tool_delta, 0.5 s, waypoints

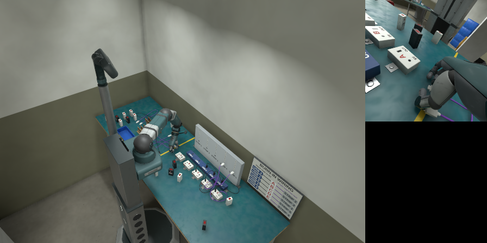R -46 1612 1514, 20 97 -16, -63 0 -78, 19, tips 17 23 106, 17 70 107, 6 43 74. Base. Camera 1617, 1 65 76, 100 -1 0

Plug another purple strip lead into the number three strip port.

R481502507501500496501t500500500i500500500m500500500 B500500500
